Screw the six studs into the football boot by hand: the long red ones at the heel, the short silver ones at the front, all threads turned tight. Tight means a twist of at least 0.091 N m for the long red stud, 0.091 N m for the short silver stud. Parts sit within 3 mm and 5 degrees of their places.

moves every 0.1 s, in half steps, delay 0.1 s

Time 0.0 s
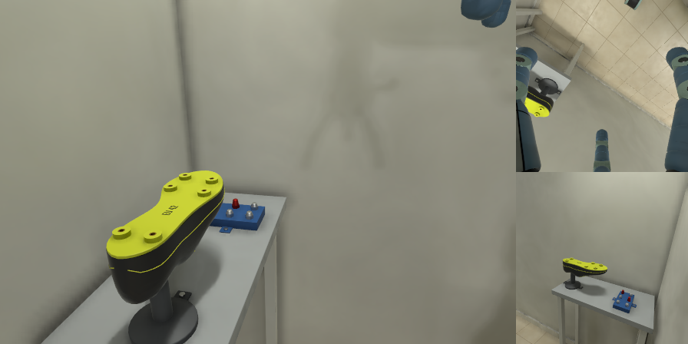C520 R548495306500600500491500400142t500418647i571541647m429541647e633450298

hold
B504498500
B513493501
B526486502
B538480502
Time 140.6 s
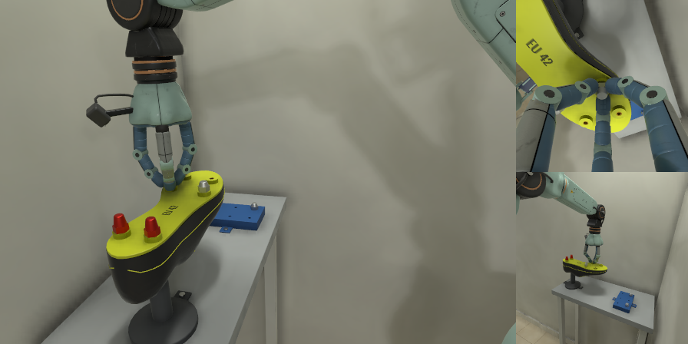C520 R464549372501600500492500600010t500486646i512506646m490507646e544472341

R499500498498604501500i482492489m515487490
R499500498498602501500
R499500498500598500500
R499500498500588500500
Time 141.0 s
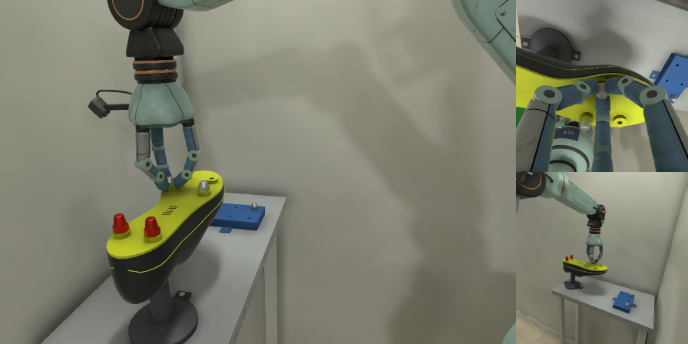C520 R464549372500600500564500577010t500487646i512506646m490507647e544472341

R500500500501572502500
R500500500501542502500i481493489m514485490
R498500501500514500500
Ri479495489m512484490
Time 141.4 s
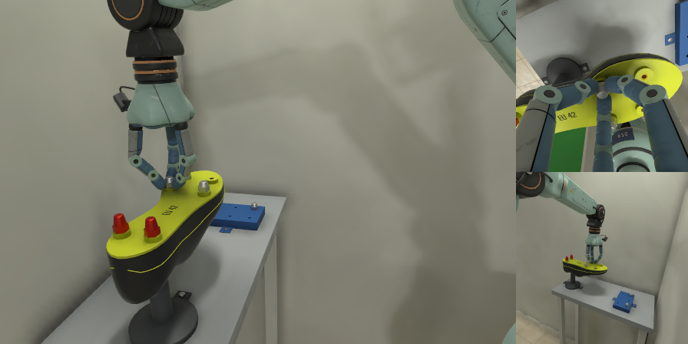C520 R464549371500600500590500543011t500487646i513505646m491508646e544472341

hold
R498500501501504502500
R498500501501522502500m512483489
R498500501500540500500
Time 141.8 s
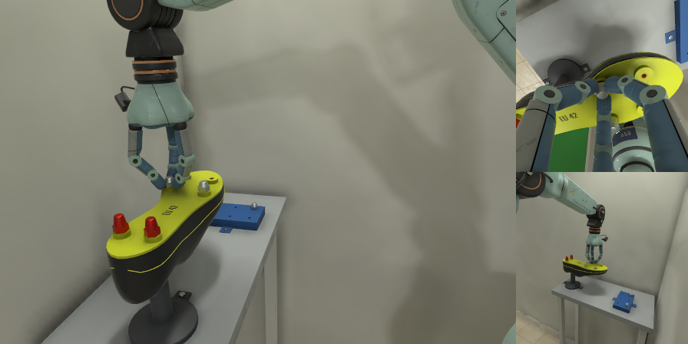C520 R464549371500600500592500540010t500487646i513505646m491508647e544472341

R498500501500546500500t501514492i479496488m511482489
R498500501500544500500
R498500501500534500500
R498500501500520500500
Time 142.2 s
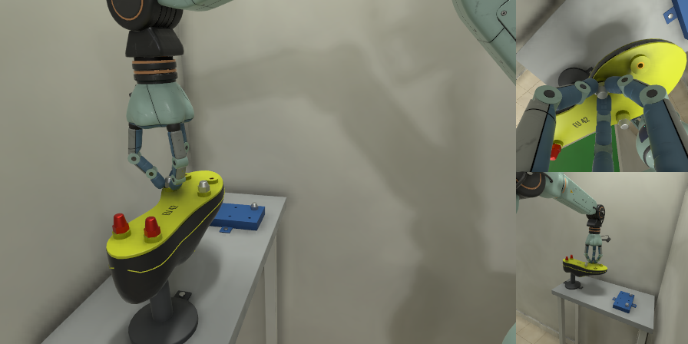C520 R464549371500600500600500509011t500487646i513504646m491509646e544472341

R498500501500510500500t501514493i478498489m510480490
hold
Rt501514493i477499489m509479490
hold
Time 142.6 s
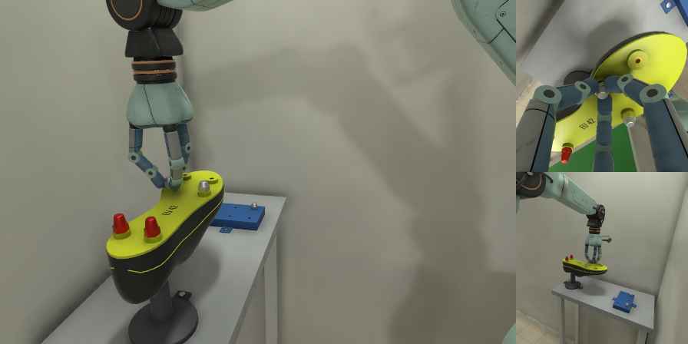C520 R464549371501600500600499503011t500486646i513504646m491509646e544472341

Rt501511495i484496492m510486492
R500500500501500502500t500504498i494500498m503495498
R500498500501498502500t500499500i501501500m499500500
R500490503500498500500t500497500i502502500m497501500
R500482503t500496500i503502500m495501500
R500474500
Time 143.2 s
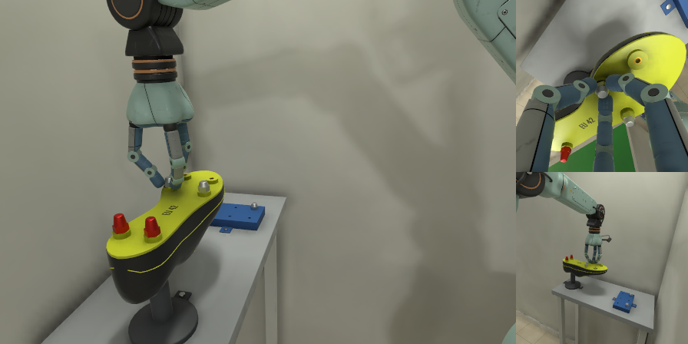C520 R464547372500600500600500504016t500484647i515505646m489511647e544472341

R500470500i502502500m496501500
R500480500i500502500m497500500
Ri499503500m497499500
hold
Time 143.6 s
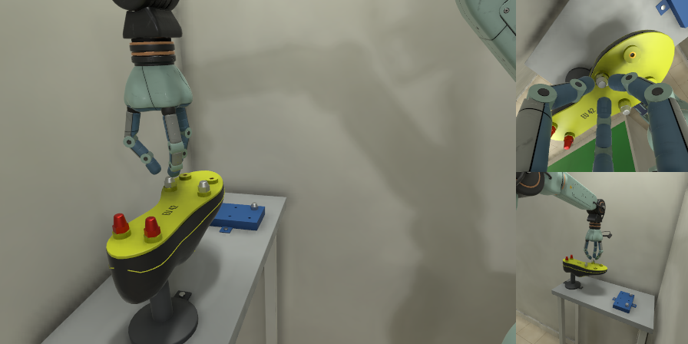C520 R464542372500600500600500504021t500482647i517507647m485511647e545471341

hold
R508488512500486500500m499499500
R518478527500468500500t500499500
R533486551500444500500
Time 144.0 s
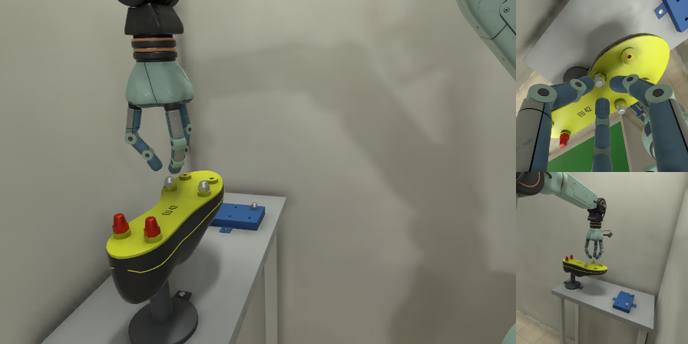C520 R465540374500600500599500515022t500481647i516509647m484510647e546470342

R545500573499420498500
R552512587499408498500
R557524591500406500500
R557532591500406500500
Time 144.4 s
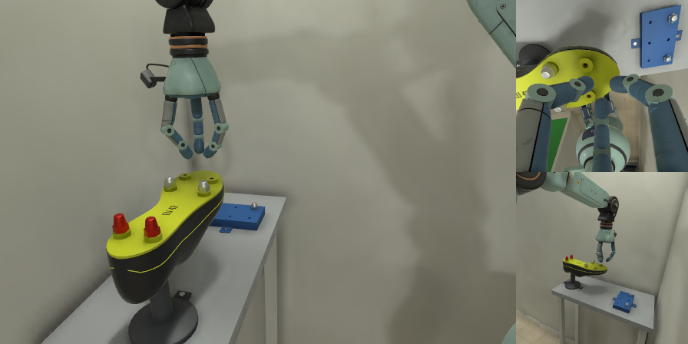C520 R476542392500600499570501572022t500481647i516509647m484509647e550469347

R556540589502404499500
R552550587502404499500
R550556581502404499500
R547566576500404500500
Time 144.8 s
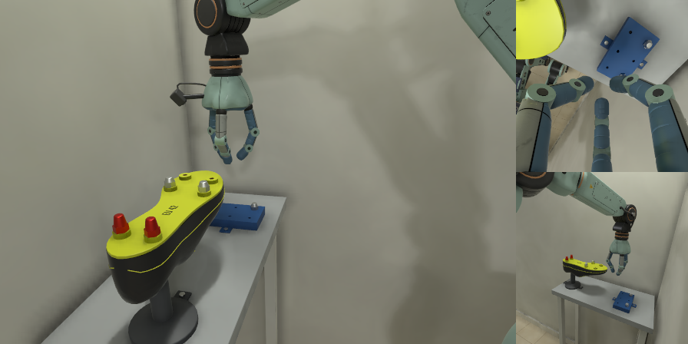C520 R488553411500600500505500600022t500481647i516509647m483509647e552471355

R542576567500404500500
R531582548503408500500
R519578531503414500500
R510562515502438499500
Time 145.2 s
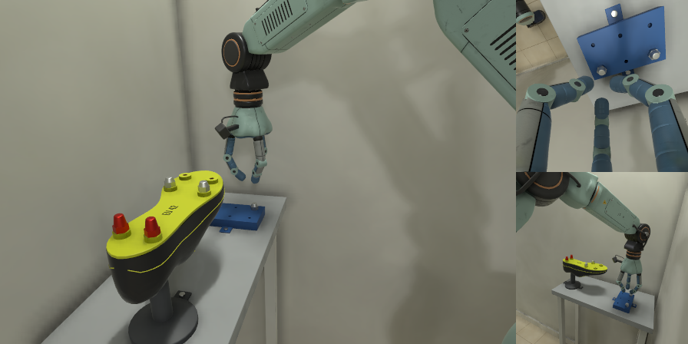C520 R495570422500600500440500580022t500481647i516509647m483509647e550476363

R502544506500464500500
R500524500500484500500
hold
hold
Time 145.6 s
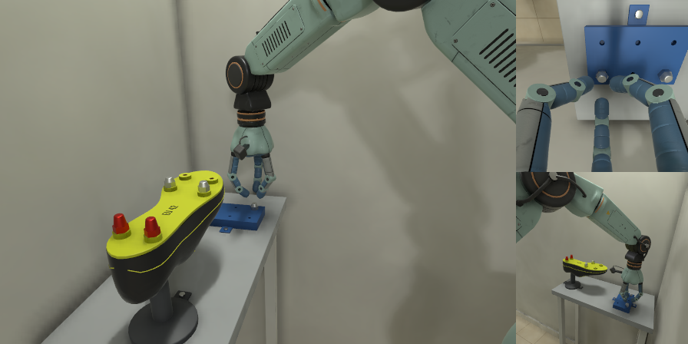C520 R495576423500600500428500569022t500481647i516509647m483509647e549478365

hold
R498518501
R498534501t500505500i496498500m504498500
R500534500
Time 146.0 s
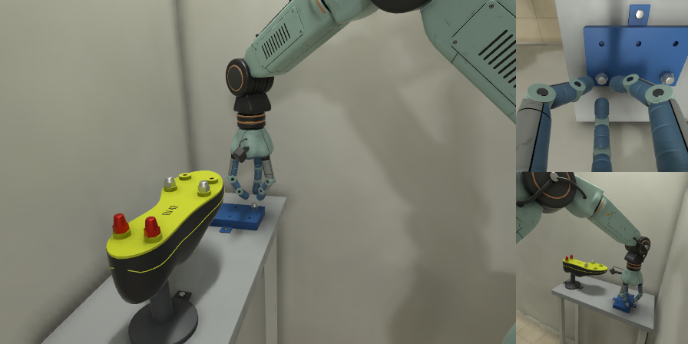C520 R495580423500600500428500569021t500481647i516509647m484509647e548479366

R500524500t500505500i495498500m504498500
R502512499t500505500i495497500m505497500
Rt500505500i495497500
R500500500t500505500i495497500m505497500
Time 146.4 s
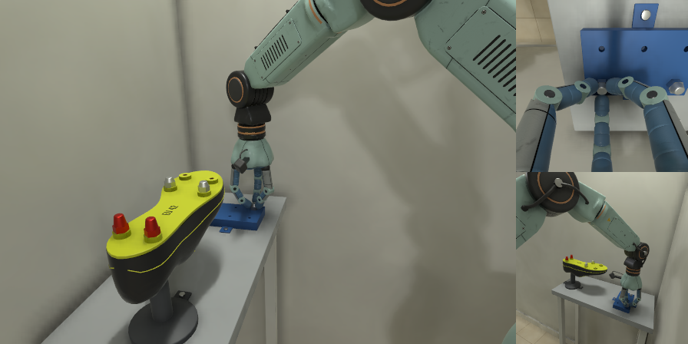C520 R495583423500600500428500569010t500488647i511507647m489506647e547480366

Rt500502499i497498499m502499499
Rt500505497i493496496m506496496
Rt500508495i489494493m510494493
Ri490494493
R500496500
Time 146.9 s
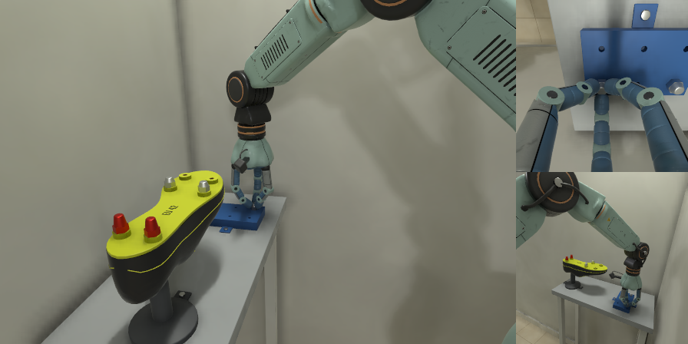C520 R495583423500600500428500569007t500489646i509506647m490505646e547480366

R500488500500498500500t500506497i492495495m508496496
R500476500500494500500t500505498i494496496m506497497
R500466500500486500500
R498452494500458500500
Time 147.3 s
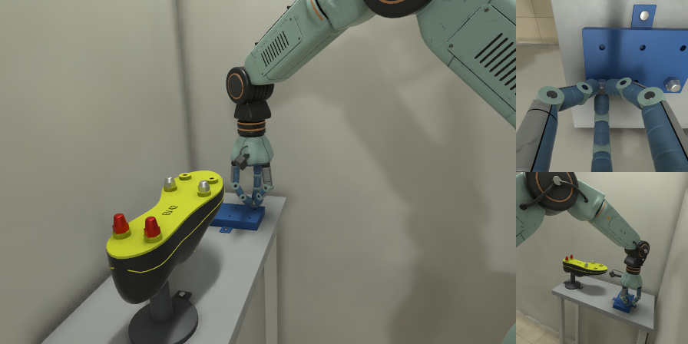C520 R495579423500600500425500567007t500488647i510506646m490505646e549479365

R495440485500430500500m506497497
R492430475500410500500
R487428466500400500500t500506497i492495496m507496496
R483430456500394500500t500507496i491494495m508496495
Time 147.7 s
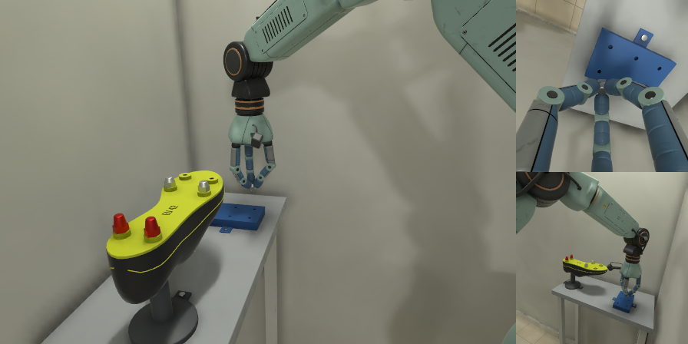C520 R494566419500600500401500517007t500488647i510506646m490506646e552473359

R482434449500392497500t500508496m509495495
R480442443500394497500
R477446440499394498500
R476450436499394498500
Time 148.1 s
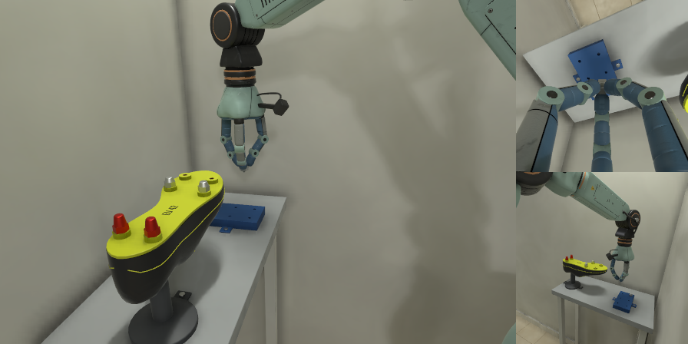C520 R490552407500600500420500440007t500489646i510506646m490506646e554468351

R475454434500394500500
R475458432500394500500
R474462430499394498500
R475470432499392498500
